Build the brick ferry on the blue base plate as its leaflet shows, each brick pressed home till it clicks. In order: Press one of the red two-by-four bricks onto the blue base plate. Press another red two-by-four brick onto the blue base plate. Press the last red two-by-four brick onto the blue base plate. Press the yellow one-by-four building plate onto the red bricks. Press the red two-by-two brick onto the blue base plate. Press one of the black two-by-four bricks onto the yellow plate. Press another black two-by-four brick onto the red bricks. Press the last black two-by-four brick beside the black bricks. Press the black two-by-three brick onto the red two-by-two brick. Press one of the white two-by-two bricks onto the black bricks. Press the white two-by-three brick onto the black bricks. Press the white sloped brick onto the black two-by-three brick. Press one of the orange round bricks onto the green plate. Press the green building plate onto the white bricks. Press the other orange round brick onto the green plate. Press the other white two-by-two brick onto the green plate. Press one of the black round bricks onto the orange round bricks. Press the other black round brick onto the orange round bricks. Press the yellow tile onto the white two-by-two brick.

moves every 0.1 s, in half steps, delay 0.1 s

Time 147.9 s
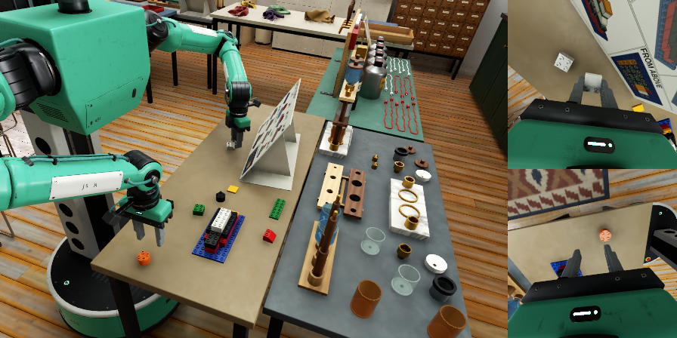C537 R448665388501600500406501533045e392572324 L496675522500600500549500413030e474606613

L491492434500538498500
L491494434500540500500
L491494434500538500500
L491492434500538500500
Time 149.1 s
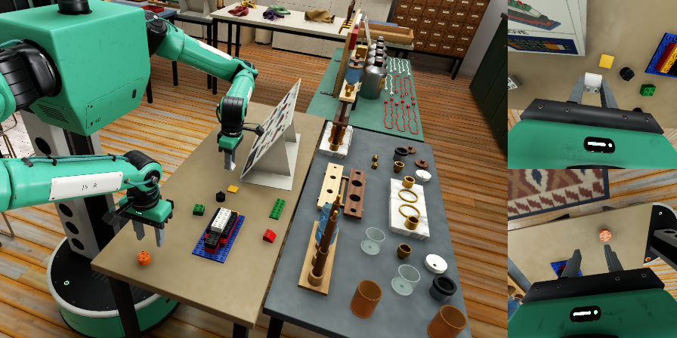C537 R448665388501600500406501533045e392572324 L492671482500600499471499404030e497624575

L493492434498540499500
L491492434498538499500
L492492436500538500500
L492492436500538500500
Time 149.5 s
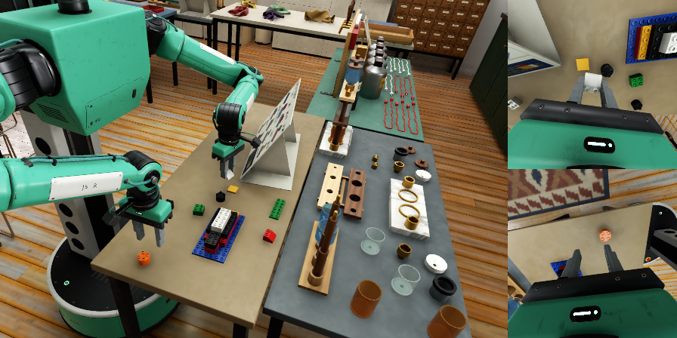C537 R448665388501600500406501533045e392572324 L491670467500600499443500418030e502624560

L492492436500538500500
L492492436500538498500
L492492436498538499500
L494492436498538500500
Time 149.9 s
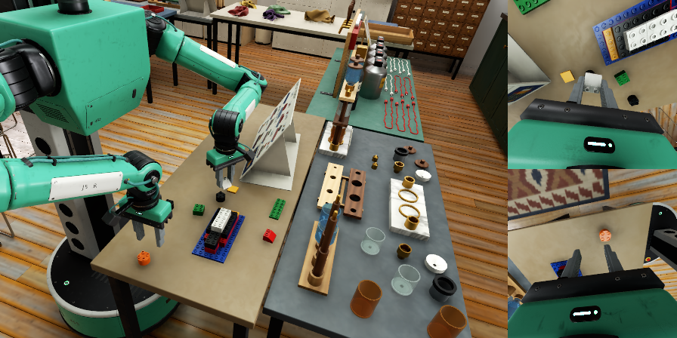C537 R448665388501600500406501533045e392572324 L490669453500600500422500437030e505623545

L492494436500538500500
L492492436500538500500
L492492436498538499500
L494492437498538499500
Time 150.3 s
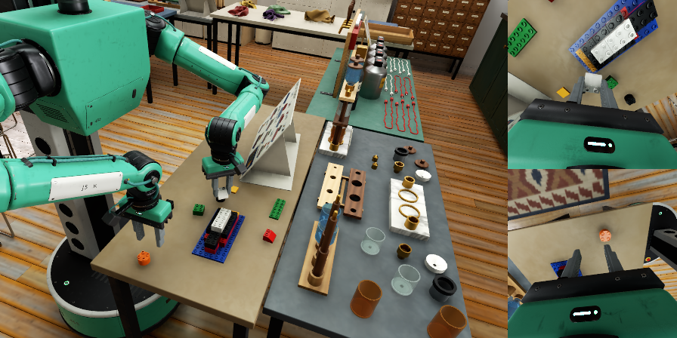C537 R448665387501600500406501533045e392572324 L489668439500600500408500461030e507621531

L492492438500538500500
L492492436500538500500
L494492436498538499500
L492494436498540499500
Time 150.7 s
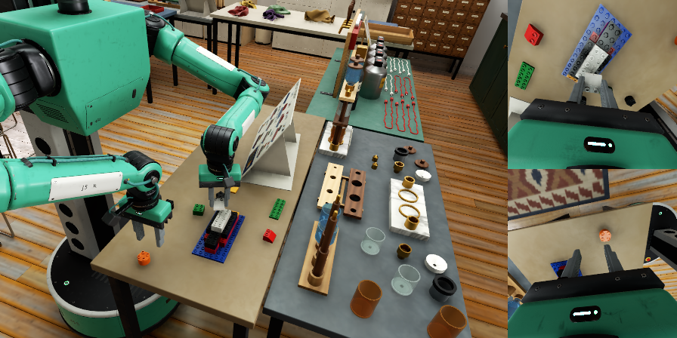C537 R448665387501600500406501533045e392572324 L487667425500600500401500488030e506617517

L492494438498538500500
L492498438500538500500
L494506446500534498500
L494520460498528499500
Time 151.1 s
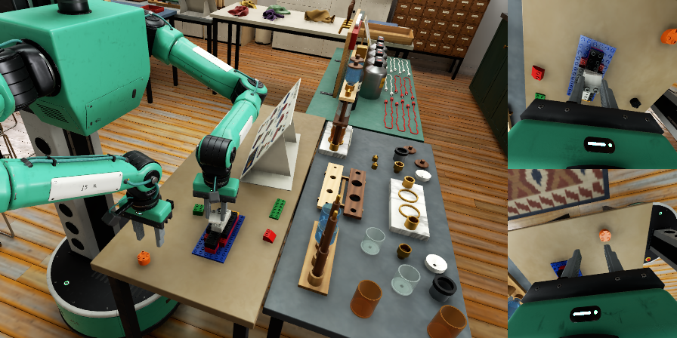C537 R448665388501600500406501533045e392572324 L486666411500600500401500516030e504614504

L496522478498520500500
hold
L500500500
hold
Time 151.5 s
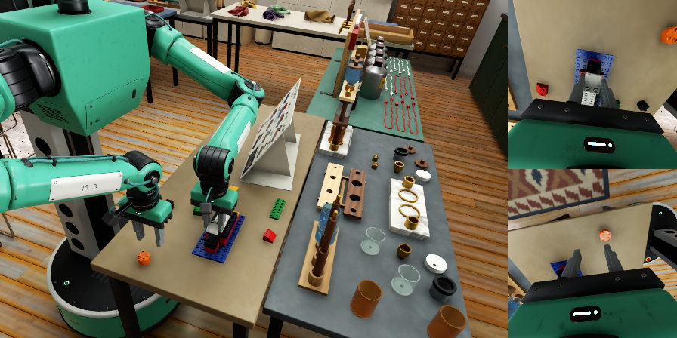C537 R448665388501600500406501533045e392572324 L486670407499600500404500528030e501614498

hold
hold
hold
L499498504
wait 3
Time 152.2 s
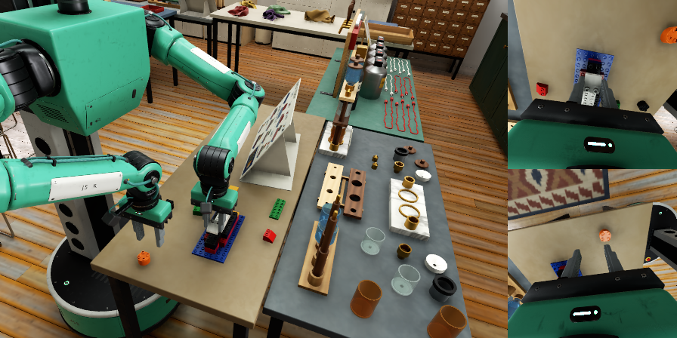C537 R448665388501600500406501533045e392572324 L486670407500600500404500528030e501614499

L497502505
L498508507
L498516507500500498500
L499524504
L499524504
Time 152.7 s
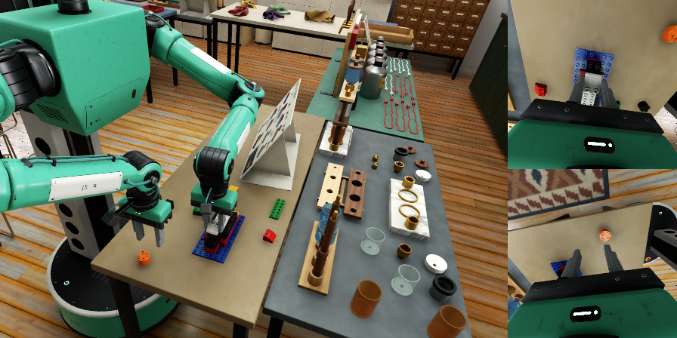C537 R448665388501600500406501533045e392572324 L486672408500600500404500527030e501615499

L500520506
L500512506
hold
L501502504
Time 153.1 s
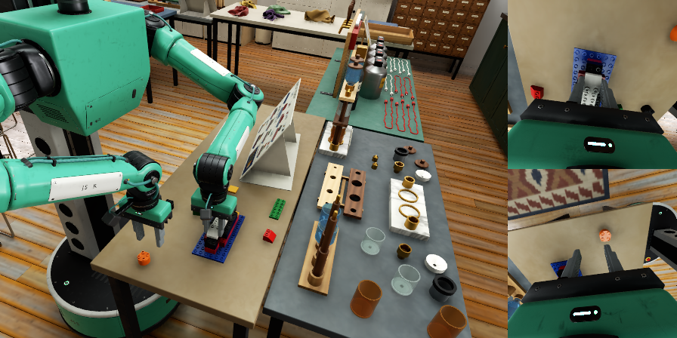C537 R448665387501600500406501533045e392572324 L486677408500600500404500528030e501617500

L500502502
L500502502
hold
L499504502
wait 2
L499506502
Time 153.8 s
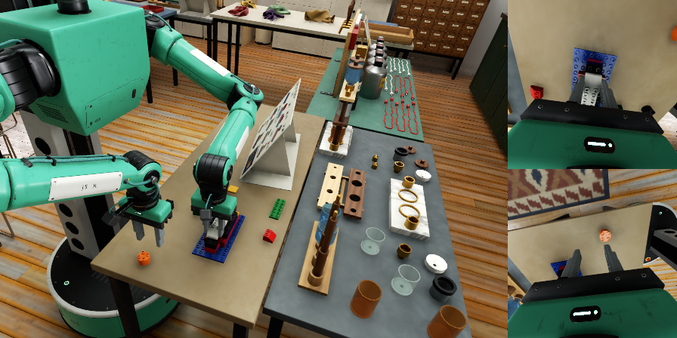C537 R448665388501600500406501533045e392572324 L486677408501600500404501528030e501617500

L500512502
L500518502
L500522502
L500526502
L500528502
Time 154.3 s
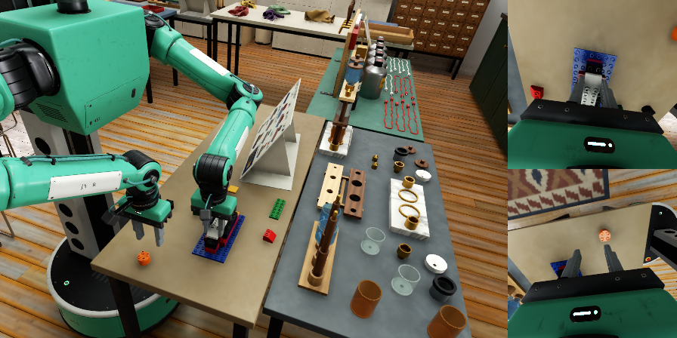C537 R448665388501600500406501533045e392572324 L486677408501600500404501528030e501617499

L500526502
L500520502
L499512502
hold
hold
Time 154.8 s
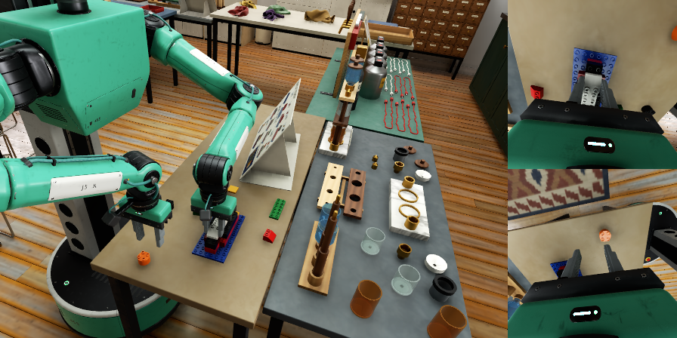C537 R448665388501600500406501533045e392572324 L486677408501600500404501528030e501617499

hold
hold
L499500502
L499490502
L499488502
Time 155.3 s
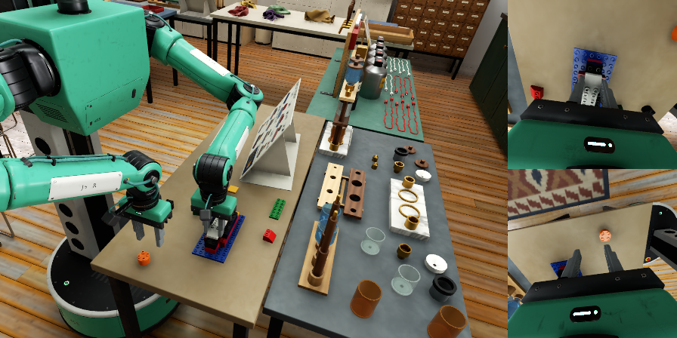C537 R448665388501600500406501533045e392572324 L486677408501600500404501528030e501617500

L499490502
hold
hold
L500502502504500501500
